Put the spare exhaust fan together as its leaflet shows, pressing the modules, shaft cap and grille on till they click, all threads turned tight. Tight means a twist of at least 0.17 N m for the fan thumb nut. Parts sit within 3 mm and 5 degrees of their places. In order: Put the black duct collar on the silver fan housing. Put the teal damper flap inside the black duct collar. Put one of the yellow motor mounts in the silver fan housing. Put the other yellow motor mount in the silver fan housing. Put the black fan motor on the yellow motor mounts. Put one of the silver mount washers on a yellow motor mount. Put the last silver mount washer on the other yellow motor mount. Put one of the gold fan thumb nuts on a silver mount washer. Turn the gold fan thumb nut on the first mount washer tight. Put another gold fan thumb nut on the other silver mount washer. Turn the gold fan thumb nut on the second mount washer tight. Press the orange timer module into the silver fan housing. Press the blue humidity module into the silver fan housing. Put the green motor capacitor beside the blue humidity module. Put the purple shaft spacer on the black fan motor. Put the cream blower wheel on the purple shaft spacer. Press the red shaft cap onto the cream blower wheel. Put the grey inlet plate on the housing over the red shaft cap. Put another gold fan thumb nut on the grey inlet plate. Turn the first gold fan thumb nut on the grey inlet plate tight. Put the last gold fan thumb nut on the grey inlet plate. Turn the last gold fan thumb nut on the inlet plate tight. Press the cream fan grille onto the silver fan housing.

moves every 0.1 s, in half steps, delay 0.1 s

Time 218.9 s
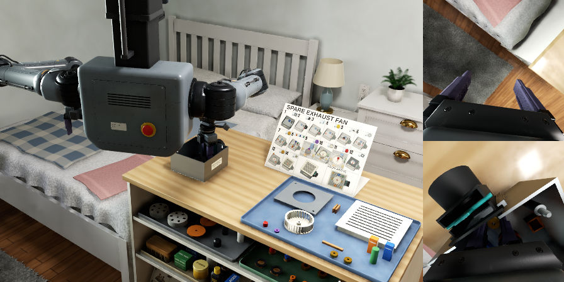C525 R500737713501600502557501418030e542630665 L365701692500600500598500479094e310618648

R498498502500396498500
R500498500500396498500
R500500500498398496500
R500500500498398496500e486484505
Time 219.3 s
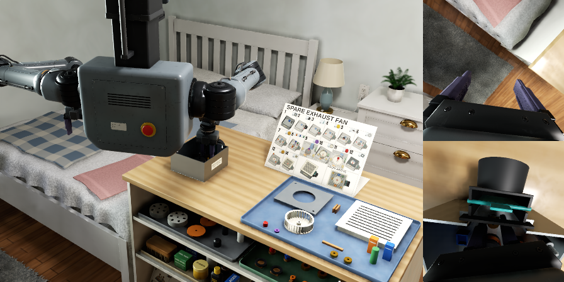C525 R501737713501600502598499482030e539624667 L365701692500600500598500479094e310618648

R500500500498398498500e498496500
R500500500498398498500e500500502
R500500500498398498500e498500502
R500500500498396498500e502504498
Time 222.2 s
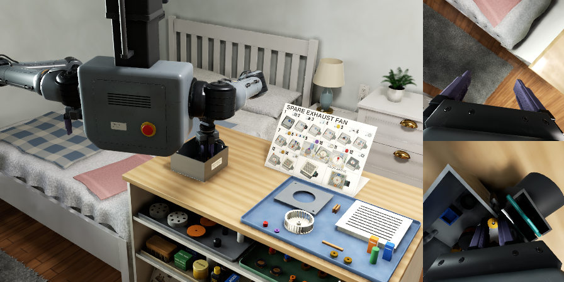C525 R500737713502600502594498533022e542632664 L365701692500600500598500479094e310618648

R500502502502604504500e508522492
R500502502502604502500
R500502502504604502500
R500502502504604502500
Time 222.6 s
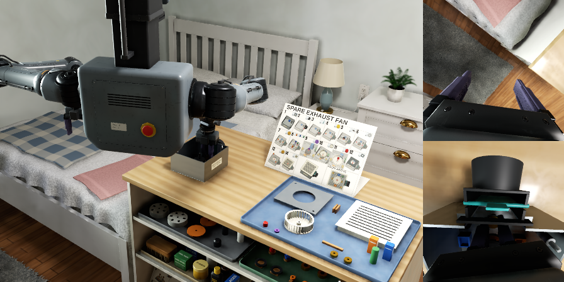C525 R500737713502600501590499456022e544638663 L365701692500600500598500479094e310618648

R500502502502602504500
R500502502502602504500e504512494
R502502502504604502500e504504496
R502504502504604502500e502500498
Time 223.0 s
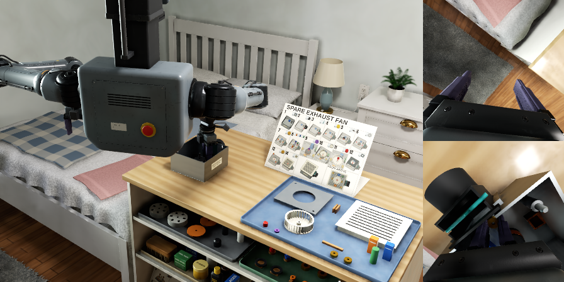C525 R500737713501600501532501405022e544642661 L365701692500600500598500479094e310618648

R502504500504604504500e506502496
R502504500504604502500e504502498
R502504500502604502500e500504500
R502506500502596502500e500506498
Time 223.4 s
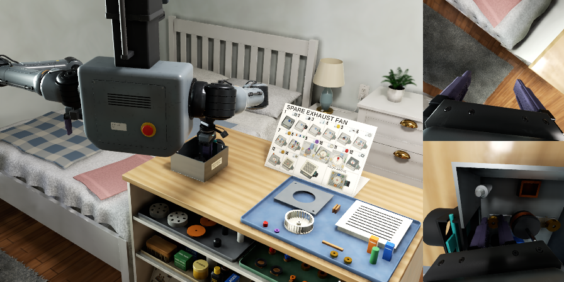C525 R500737713501600502455502411022e545642661 L365701692500600500598500479094e310618648

R502506500502560502500
R502506500502524500500
hold
hold
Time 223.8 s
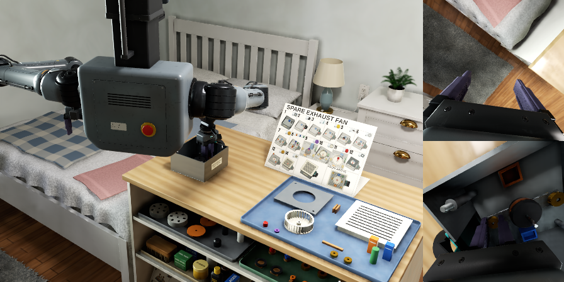C525 R500738713501600502426502432022e545643661 L365701692500600500598500479094e310618648

R500506500500502500510
R500506500500500500508
hold
R500504500
hold
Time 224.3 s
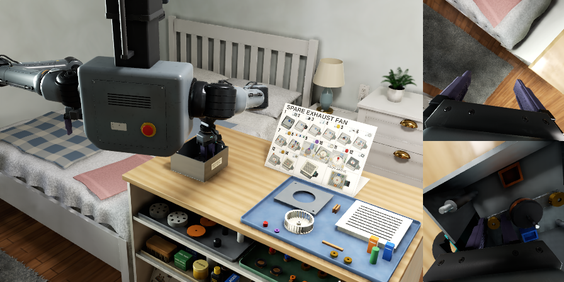C525 R500738713501600502426502433032e545643661 L365701692500600500598500479094e310618648

hold
hold
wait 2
R500486500
R500470500
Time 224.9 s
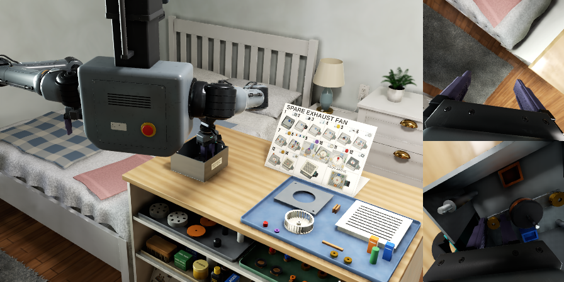C525 R500738713501600502426502433030e545643661 L365701692500600500598500479094e310618648

R500446500e512454507
R500426500e511424513
R502414500e511412511
R508416492500498500500e516410503
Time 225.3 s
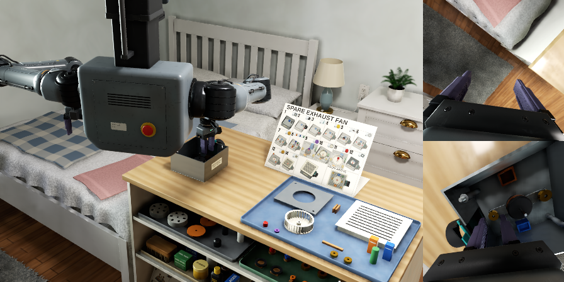C525 R500727713501600503426502433030e547634662 L365701692500600500598500479094e310618648

R519430477500494500500e525416491 Le500496498
R534450464498488500510e537428478
R551474445498482500500e558456461
R562488429498478500500e573480448
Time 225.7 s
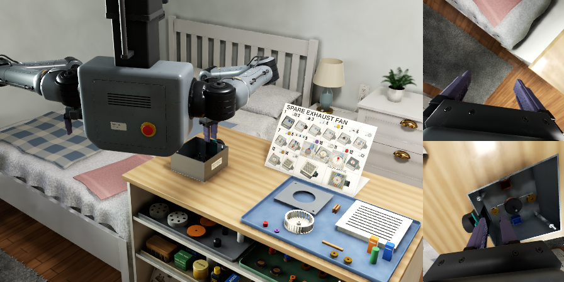C525 R506711707501600503431503428030e557614657 L365701692500600500598500479094e310619648

R571498422498476500500e578488438
R573502422500474500500
R573504420500474500500
R573504418498474500500
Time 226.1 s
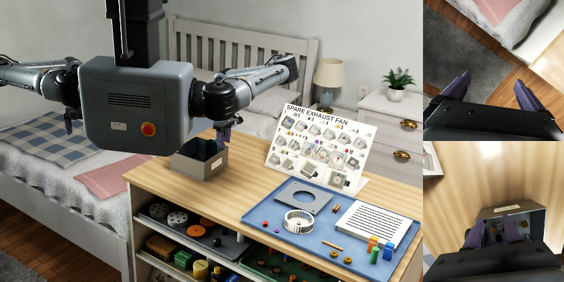C525 R519710692501600503444503417040e569612646 L365701692500600500598500479094e310618648

R573506420498474500500
R573506422498474500500
R573508420498474500500e549500405
R573508420500474500500e546504392
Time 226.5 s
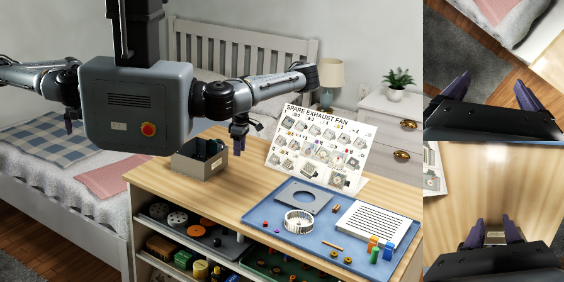C525 R535711674500600502461502408040e584613626 L365701692500600500598500479094e310618648

R573508420500474500500
R573508418498474498500
R571506420498474498500
R573508420500474500500
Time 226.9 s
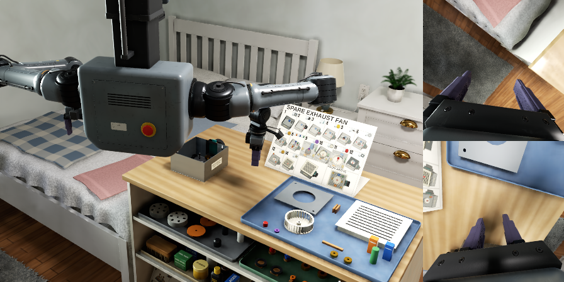C525 R551713656500600502480502402040e592616601 L365701692500600500598500479094e310618648

R573508420500474500500
R573508420498474500500
R573508422498474498500e482520387
R573508420500474498500e474504392
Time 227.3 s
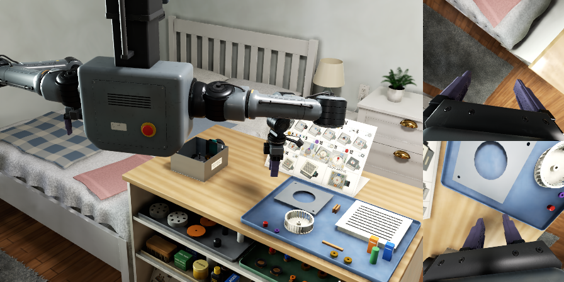C525 R567715638499600501500501400040e592623573 L365701692500600500598500479094e310618648

R573508418500474498500e471484404
R575508420500472500500e469476416
R575506420498472500500e468476428
R573506420498474498500e468480436
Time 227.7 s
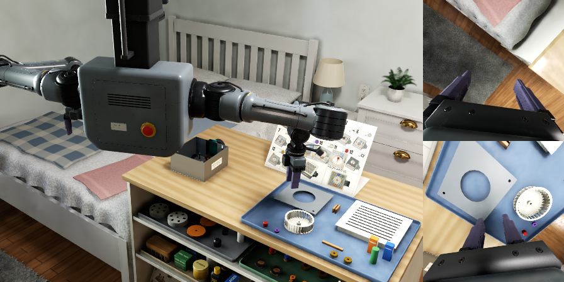C525 R582716620499600501520501402040e585621552 L365701692500600500598500479094e310618648

R573508420500474498500
R573508420500474500500
R573506422500474500500
R573506422500474498500e478492471
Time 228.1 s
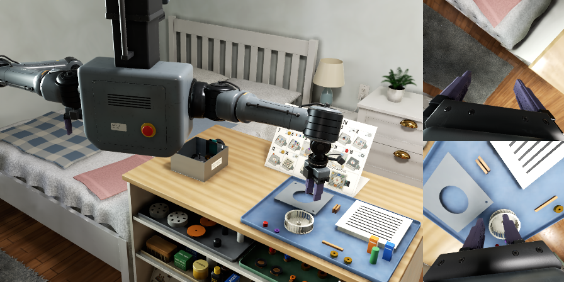C525 R598718602499600501539501408040e578617539 L365701692500600500598500479094e310618648

R573508420500474498500
R573508420500472500500
R573508418498472500500
R573508420498474498500e498492498
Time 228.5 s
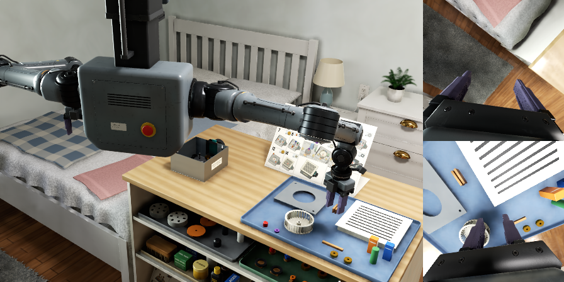C525 R614719584499600501557501418040e574614535 L365701692500600500598500479094e310618648

R573508422500474498500e502498502
R571508422500474498500
R570508424500474498500
R564508430498478500500
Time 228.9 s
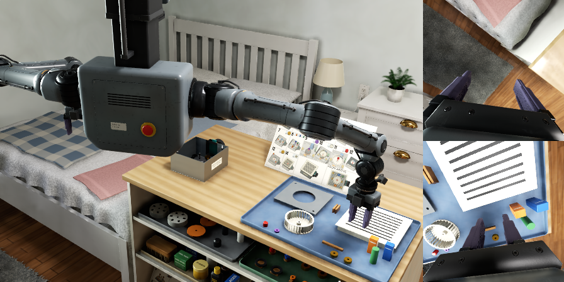C525 R630721567499600500572501431040e575613536 L365701692500600500598500479094e310618648

R538504458498486500500
R513502487
R500502498500500498500
hold
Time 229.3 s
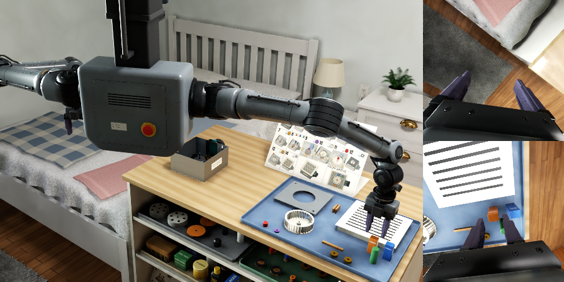C525 R639722557499600500580500439040e578613540 L365701692500600500598500479094e310618648

R500502500
R500510502
R500520502
R500532500
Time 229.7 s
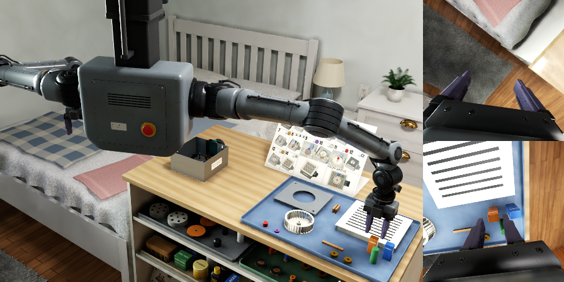C525 R639723557500600500579500439040e578613540 L365701692500600500598500479094e310618648

R500538500e506526504
R500532502e506520504
R500522500
R500512500
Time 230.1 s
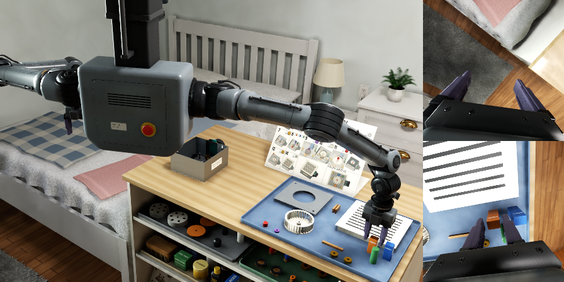C525 R639731557500600500579500439040e580617542 L365701692500600500598500479094e310618648

hold
hold
R500498498500502500460
hold
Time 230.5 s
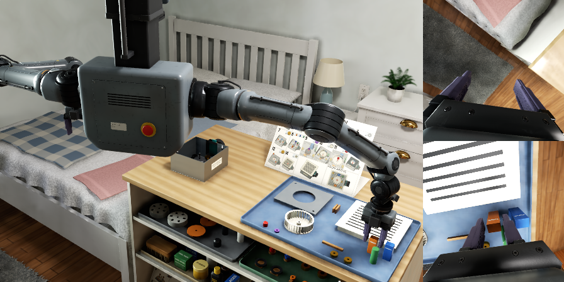C525 R639732557500600500579500439040e580617543 L365701692500600500598500479094e310618648

hold
hold
hold
hold
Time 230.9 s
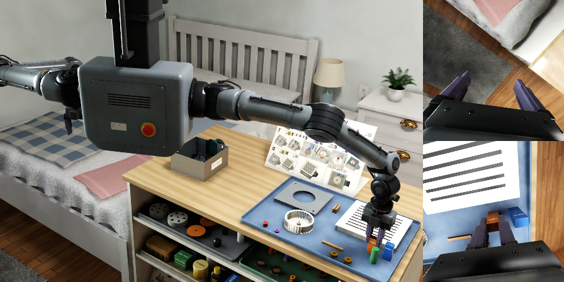C525 R639732557500600500579500439025e580617542 L365701692500600500598500479094e310618648

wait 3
R500478500
R496458504500498500500
R481452519500492500500
R462456538500486500500
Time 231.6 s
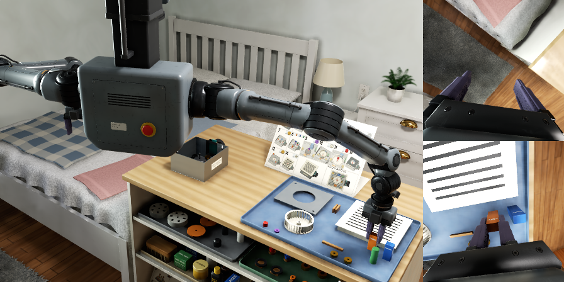C525 R638727557500600500579500439025e579615541 L365701692500600500598500479094e310618648

R443468557500482500500e479478475
R430482568500476502500e483488479
R426488574500474502500e487492483
R426488574502474502500e492492492
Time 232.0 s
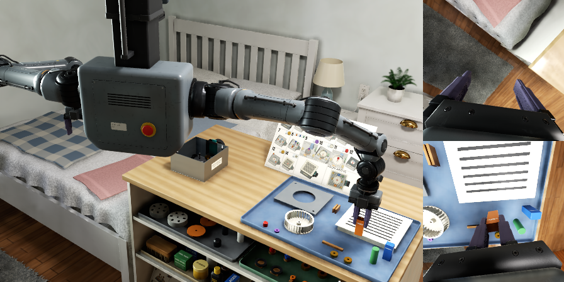C525 R627720569500600499587499451025e574610535 L365701692500600500598500479094e310618648

R426486574502474502500e498492500
R424488574500474500500e504496506
R424488574500474500500e507502510
R426488576500474502500e515504519
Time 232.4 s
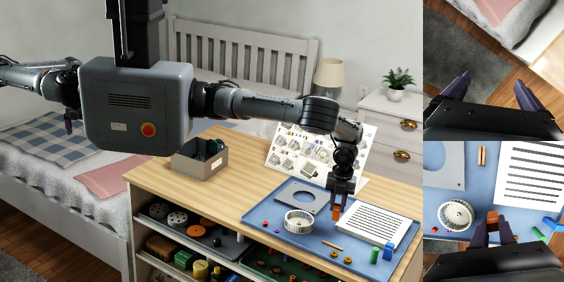C525 R608717587501600500596499472025e574609535 L365701692500600500598500479094e310618648

R426488574500474502500e519508523
R426486574500474500500e522510529
R424486574500474500500e526514536
R424488576500474502500
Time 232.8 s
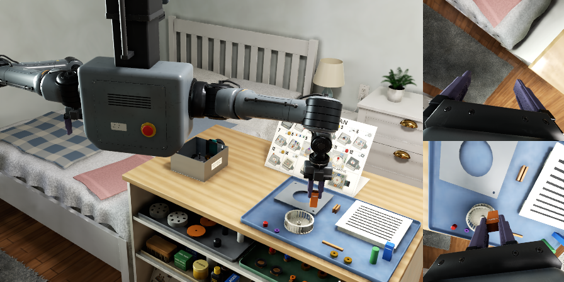C525 R594714602501600500599499489025e578610539 L365701692500600500598500479094e310618648

R426488576500474502500
R426488574500474500500
R424488574500474500500
R424486574500474500500
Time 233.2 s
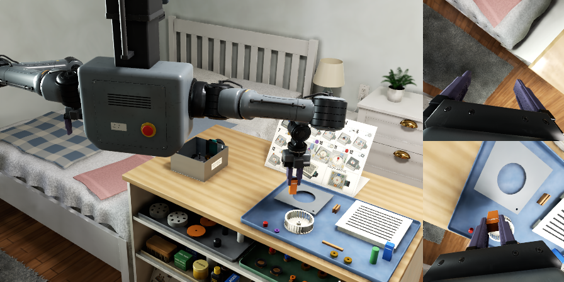C525 R578711618500600500600500509025e585614552 L365701692500600500598500479094e310618648

R426486574500474500500
R426488574500472502500
R424488574500472502500
R424488574500474500500
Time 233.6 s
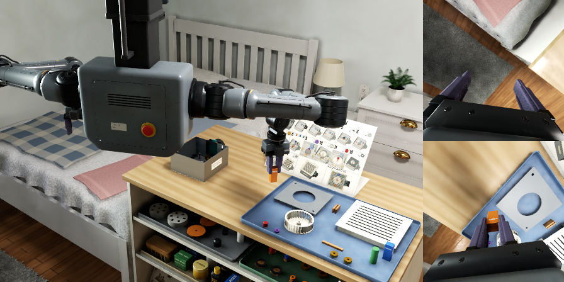C525 R561709635500600500596500529025e592620572 L365701692500600500598500479094e310618648

R432488566500478500500e502510610 Le500500498
R441490559500480500500e496492598
R443488559502480500500e488482600
R434490562500476500500e480474609
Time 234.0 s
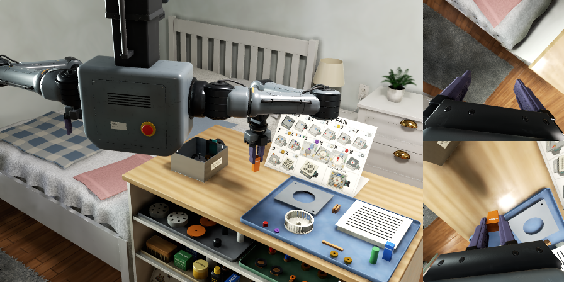C525 R546706650500600500589500546025e593623597 L365701692500600500598500479094e310618648

R426488572500474502500e467458618 Le500496498
R424486576500474502500e455446616
R426486574500474500500e444440611
R426486572500474500500e430436604
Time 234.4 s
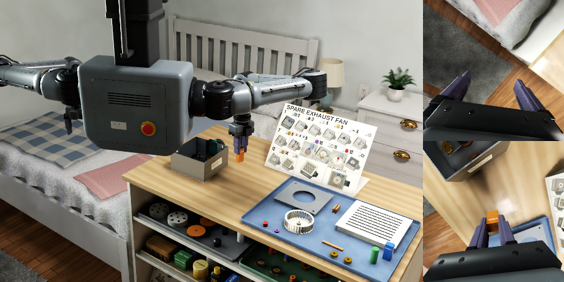C525 R531703665500600500579500562025e586614622 L365701692500600500598500479094e310619648

R424486574500474500500e429440592
R426488574502474500500e425464582
R430496568502476502500e432486568
R441514555500480502500
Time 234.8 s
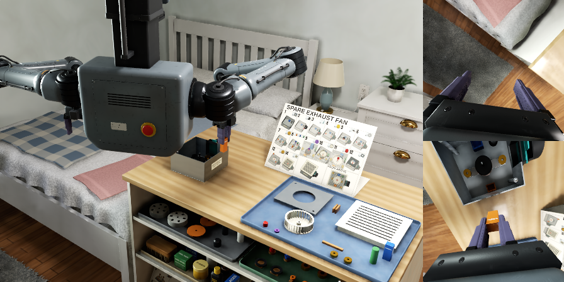C525 R515701682501600500565500576025e570603643 L365701692500600500598500479094e310619648

R460536540500486500500
R481558519
R496572504e495554514
R502578498e502558508
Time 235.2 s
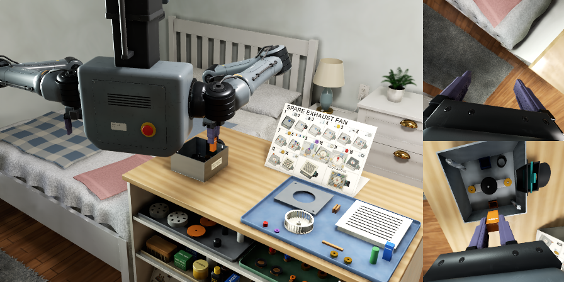C525 R506708691500600499556500583025e560606654 L365701692500600500598500479094e310619648

R500572498e493548510
R500554500e494528508
R500536500e498520504
R502516500
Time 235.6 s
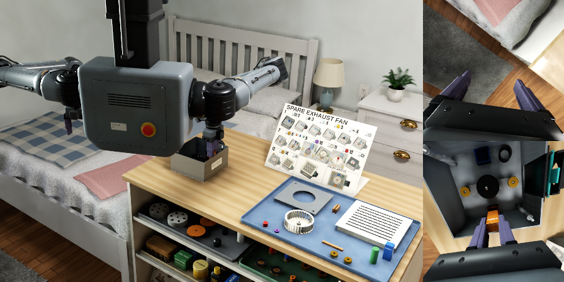C525 R506724691500600500556500583025e559618656 L365701692500600500598500479094e310619648

hold
hold
hold
R500502500
hold
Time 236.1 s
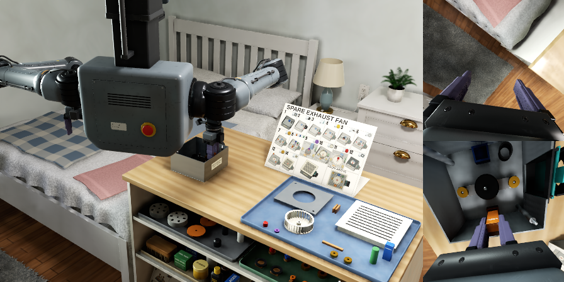C525 R506725691500600500556500583025e559618656 L365701692500600500598500479094e310619648

R498506500
R498508500
R500508500500498500500
R500508500
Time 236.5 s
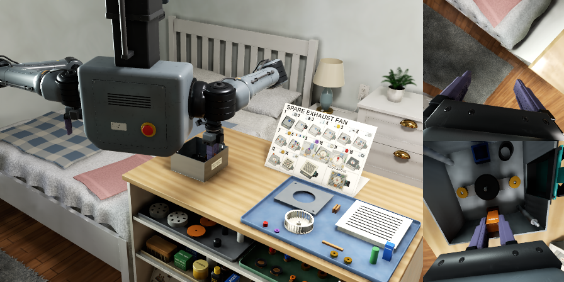C525 R506726691500600500556500583025e558619656 L365701692500600500598500479094e310619648

R500508500
R500506498
R500504500
R500504500
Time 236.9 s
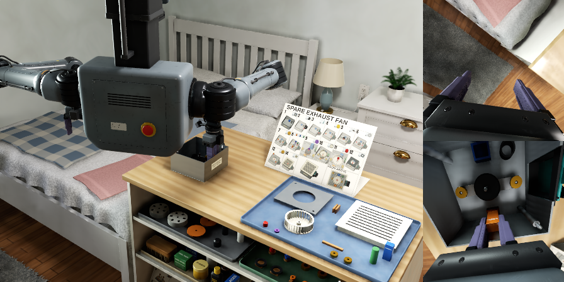C525 R506728690500600500556500583025e558620656 L365701692500600500598500479094e310619648

R500504500
hold
hold
R500504500
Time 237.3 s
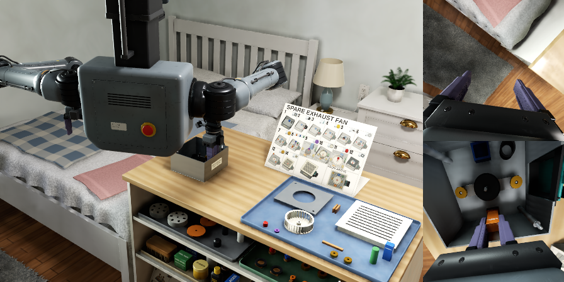C525 R506728690500600500556500583025e558620656 L365701692500600500598500479094e310619648

R500506500
R500510500
R500514500
R500518500
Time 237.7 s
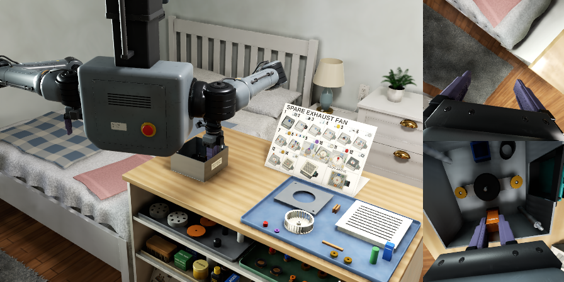C525 R506729690500600500556500583025e558620657 L365701692500600500598500479094e310619648

R500520500
R500520500
R500516500
hold
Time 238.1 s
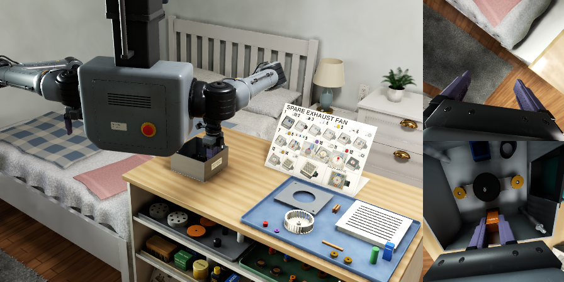C525 R506730690500600499556501583025e558621657 L365701692500600500598500479094e310619648

hold
hold
R500512500
R500508500
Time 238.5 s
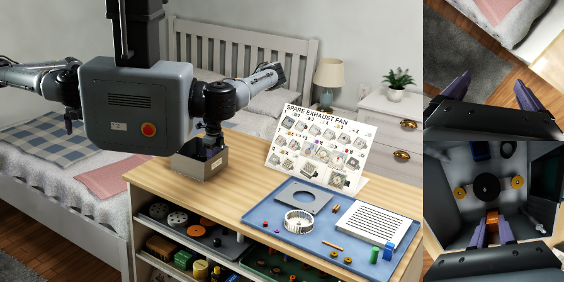C525 R506730690500600499556501583025e558621657 L365701692500600500598500479094e310619648

R500502500
R500500500
R500498500
hold
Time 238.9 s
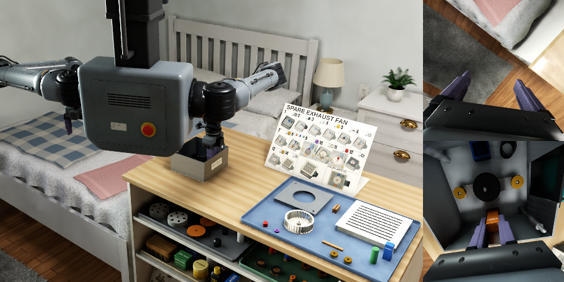C525 R506730690500600500556500583025e558621657 L365701692500600500598500479094e310619648

hold
R500496500500500500510
R500496500500500500509
hold
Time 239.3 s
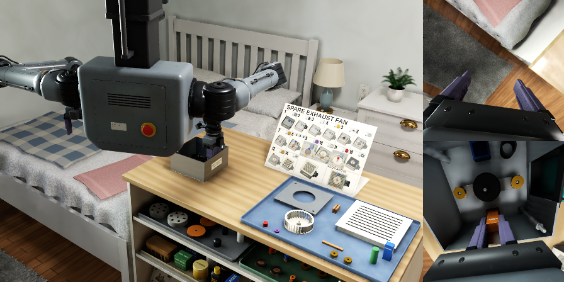C525 R506730690500600500556500583025e558621657 L365701692500600500598500479094e310619648

R500498500
hold
hold
hold
hold
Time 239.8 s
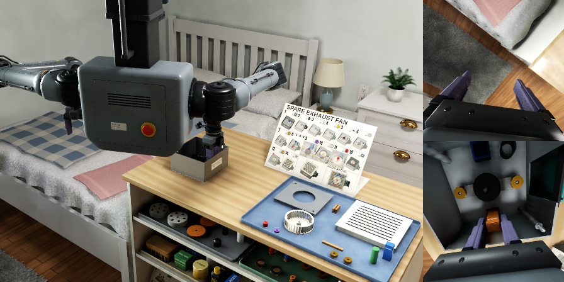C525 R506730690500600500556500583034e558621657 L365701692500600500598500479094e310619648

hold
R500488500
R500470500
R500446500
R502428498500502500500
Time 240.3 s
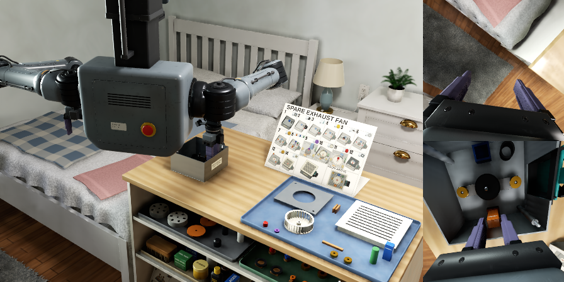C525 R506723690500600500556500583034e559617656 L365701692500600500598500479094e310619648

R513428489500504500500
R528442474500508500506
R549466453500516500500e549476453
R568488434498522500500e566488434
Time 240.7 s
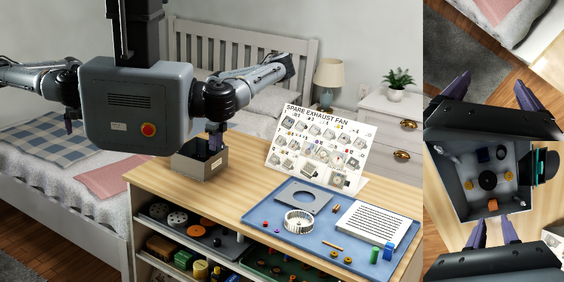C525 R510711686500600501560499580034e564611651 L365701692500600500598500479094e310619648

R576502426498524500500e568502424
R578508424500526500500e567508414
R576506426500526500500
R578508424500524500500
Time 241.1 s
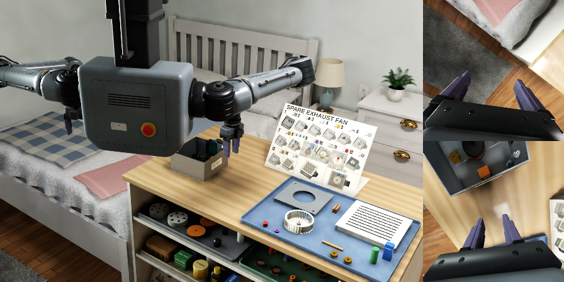C525 R526711670500600501574500567040e579610634 L365701692500600500598500479094e310619648

R578508424500524500500
R578508424498526500500
R578508426498526500500
R578508424500524500500
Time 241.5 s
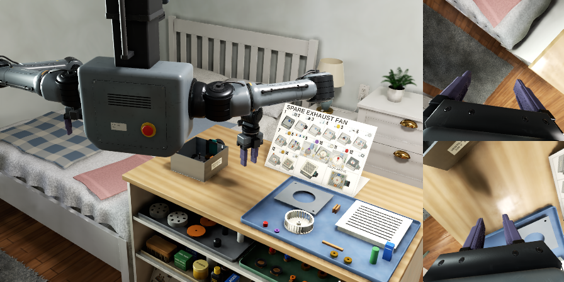C525 R543713653500600500585500552040e590615609 L365701692500600500598500479094e310619647

R578508424500524500500
R576508424498526498500
R576508426500526498500
R576508426500524500500e477518378
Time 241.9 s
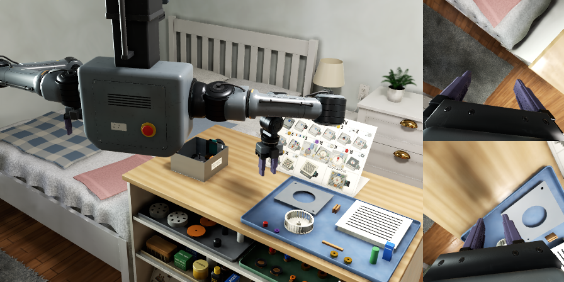C525 R560714636500600500594500535040e593622579 L365701692500600500598500479094e310619647

R578508424498524500500
R580508424500526500500e469478408
R578508426500526500500e469466418
R581506422500524498500e468462432 Le500500498
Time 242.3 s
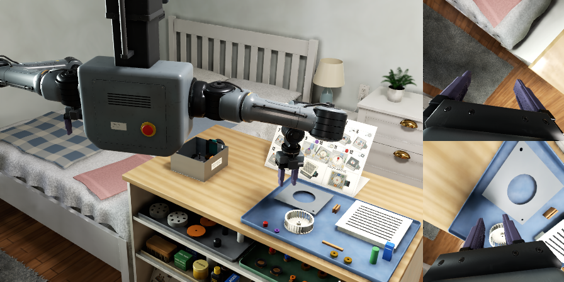C525 R577716619499600500599501516040e586623554 L365701692500600500598500479094e310619648

R578506426500524498500
R578506426500526498500
R578506426500526500500
R576508424500526500500e474494464
